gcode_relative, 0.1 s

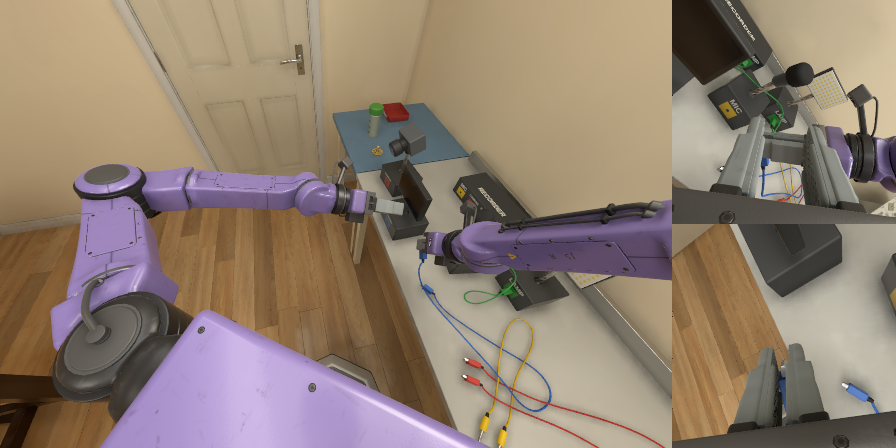R 498 -70 177, 42 34 -84, 31 -92 -22, 11. L 501 37 278, 43 -85 -31, -46 -50 73, 34. Base. Camera 117 28 710, 54 22 -81, 38 -92 0

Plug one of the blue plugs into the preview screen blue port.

T1 G91 G1 X5.1 Y2.2 Z9.5 A2.4 B0.1 C-2.8 S0.0
T2 G91 G1 X-1.0 Y-3.6 Z-2.1 A-0.1 B0.2 C0.0 S33.8
